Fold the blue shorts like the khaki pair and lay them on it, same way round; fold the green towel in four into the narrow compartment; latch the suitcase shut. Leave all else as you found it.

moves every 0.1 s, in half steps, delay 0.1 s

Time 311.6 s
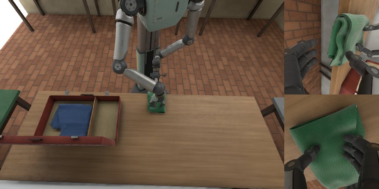C559 R534768385500600496404501529050t500465645i523533646m500533647r477533647e465674406 L533775432497559420498420441061t500540645i523461646m500461647r477461646e600699506

Ri500501501m500502500 L500504500
hold
hold
Rt500500499
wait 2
R500502500 L500500500497500501500t500502500i500498500m500498500r500498500
R500502496 L501500498496500500500t500506500i500495500m500495500r500495500
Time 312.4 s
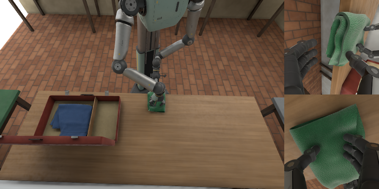C559 R534768386500600497404501529050t500465645i523533647m500533646r477533647e465674406 L532776432497559419498419441061t500540645i523461646m500461647r477461646e600700505

R499500491t500499500m500501500 L502500496494500500500m500495500
R498500488i500500499 L500500496494500500500
R499500487 L500500496494500500500
R498500488 L500500496493500501500
R499500493t500499501 L501500498
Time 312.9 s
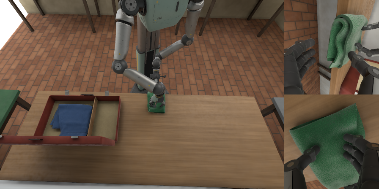C559 R534768384500600497404501529050t500465644i523533646m500533646r477533647e466673405 L532776430497554416498416446071t500545645i523457646m500457647r477457646e598700505

hold
hold
hold
L502504486t500503500i500497500m500497500r500497500
Rm500500501 L501508470t500504500i500495500m500495500r500495500
Ri500500501 L501506461i500496500m500496500
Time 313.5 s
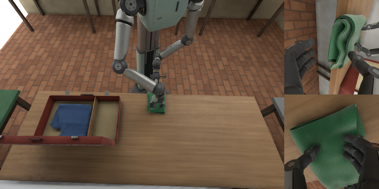C559 R534768383500600497404501529051t500465645i523533646m500533646r477533647e466673405 L533776429496553416498415447072t500546645i523456646m500456647r477456646e597700505

L500504459
L499500461
L499498465t500499500i500501500m500501500r500501500
L499494471
Rt500500499 L500492478t500497500i500502500m500502500r500502500
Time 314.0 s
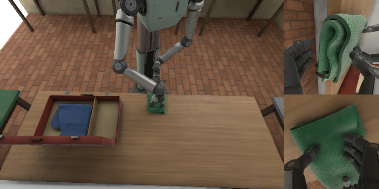C559 R534768383500600497404501529050t500465645i523533647m500533647r477533647e466673405 L532777417496553415498415447078t500549645i523453646m500453647r477452646e595699499

L500488489
L502486501t500489500i500506500m500505500r500506500
Rm500501500 L503484510t500498500i500503500m500503500r500503500
Rt500500501 L501484513t500497500i500505500m500505500r500505500
L500482515t500497500i500502500m500502500r500502500
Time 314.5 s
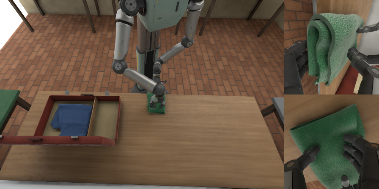C559 R534768383500600497404501529050t500465644i523533647m500533647r477533647e466673405 L533774416496553416498415447068t500543645i523457646m500457647r477457646e597699498

L501482518t500489499i500506500m500505500r500506500
Ri500500499 L501482518t500499500i500501500m500501500r500501500
Rm500500499 L500482515t500498500i500504500m500504500r500504500e509498499
Re500506506 L500482511t500498501i500505500m500505500r500505500e508498497
R500502500r500499500 L501482507t500495500e508500497
